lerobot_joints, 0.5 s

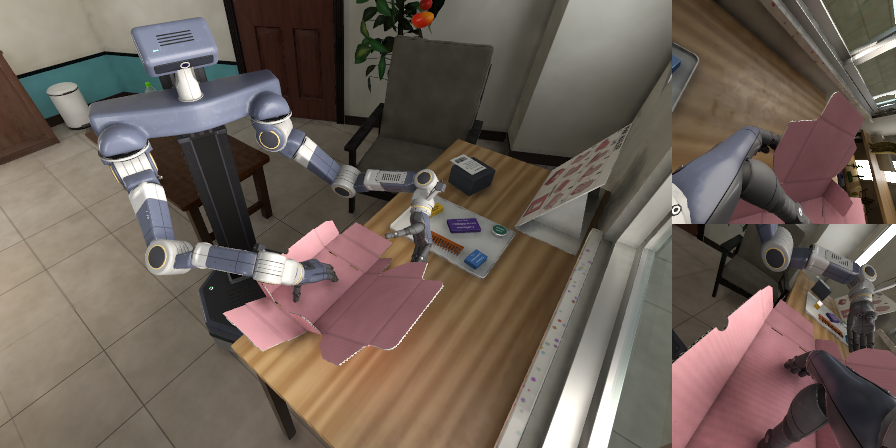R joints -9 68 -52 47 82 -80 -63, 506 142 795, 0 3 -100, -29 96 3, 96, tips 16 -12 123, 21 106 124, 4 107 125, -12 107 121, -28 105 102. L joints 55 55 -26 56 82 -88 43, 584 385 894, 19 -97 -17, -79 -25 56, 96, tips 15 13 123, 21 -106 124, 4 -106 125, -13 -107 121, -28 -104 102. Torso joints 446. Base. Camera 1073 -36 1621, -65 30 -70, 44 90 -2
{"right_j1.pos": -8.5, "right_j2.pos": 67.5, "right_j3.pos": -52.1, "right_j4.pos": 46.8, "right_j5.pos": 81.9, "right_j6.pos": -80.2, "right_j7.pos": -63.5, "right_grip.pos": 100, "right_thumb_x.pos": 15.6, "right_thumb_y.pos": -12.3, "right_thumb_z.pos": 123.0, "right_index_x.pos": 21.3, "right_index_y.pos": 105.9, "right_index_z.pos": 124.1, "right_middle_x.pos": 4.0, "right_middle_y.pos": 106.7, "right_middle_z.pos": 125.4, "right_ring_x.pos": -12.4, "right_ring_y.pos": 107.3, "right_ring_z.pos": 121.4, "right_little_x.pos": -28.5, "right_little_y.pos": 104.5, "right_little_z.pos": 102.1, "left_j1.pos": 55.5, "left_j2.pos": 54.8, "left_j3.pos": -26.1, "left_j4.pos": 56.1, "left_j5.pos": 81.6, "left_j6.pos": -87.7, "left_j7.pos": 43.2, "left_grip.pos": 100, "left_thumb_x.pos": 15.3, "left_thumb_y.pos": 12.8, "left_thumb_z.pos": 122.5, "left_index_x.pos": 21.1, "left_index_y.pos": -105.8, "left_index_z.pos": 124.2, "left_middle_x.pos": 4.4, "left_middle_y.pos": -106.4, "left_middle_z.pos": 125.4, "left_ring_x.pos": -12.6, "left_ring_y.pos": -106.9, "left_ring_z.pos": 121.4, "left_little_x.pos": -27.8, "left_little_y.pos": -104.3, "left_little_z.pos": 102.2, "t1.pos": 445.6, "forward.pos": 0.0, "left.pos": 0.0, "turn_left.pos": 0.0}

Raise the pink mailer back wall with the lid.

{"right_j1.pos": -9.0, "right_j2.pos": 67.4, "right_j3.pos": -52.5, "right_j4.pos": 45.3, "right_j5.pos": 81.5, "right_j6.pos": -80.2, "right_j7.pos": -63.9, "right_grip.pos": 100, "right_thumb_x.pos": 15.9, "right_thumb_y.pos": -11.0, "right_thumb_z.pos": 123.7, "right_index_x.pos": 21.4, "right_index_y.pos": 106.0, "right_index_z.pos": 124.3, "right_middle_x.pos": 3.0, "right_middle_y.pos": 106.4, "right_middle_z.pos": 126.0, "right_ring_x.pos": -12.6, "right_ring_y.pos": 107.9, "right_ring_z.pos": 121.5, "right_little_x.pos": -28.0, "right_little_y.pos": 105.4, "right_little_z.pos": 101.6, "left_j1.pos": 55.7, "left_j2.pos": 49.0, "left_j3.pos": -20.0, "left_j4.pos": 55.2, "left_j5.pos": 92.4, "left_j6.pos": -93.2, "left_j7.pos": 20.6, "left_grip.pos": 100, "left_thumb_x.pos": 15.3, "left_thumb_y.pos": 12.7, "left_thumb_z.pos": 122.6, "left_index_x.pos": 21.0, "left_index_y.pos": -105.4, "left_index_z.pos": 124.4, "left_middle_x.pos": 4.5, "left_middle_y.pos": -106.6, "left_middle_z.pos": 125.4, "left_ring_x.pos": -12.6, "left_ring_y.pos": -107.4, "left_ring_z.pos": 122.1, "left_little_x.pos": -27.7, "left_little_y.pos": -104.5, "left_little_z.pos": 102.3, "t1.pos": 445.1, "forward.pos": 0.0, "left.pos": 0.0, "turn_left.pos": 0.0}
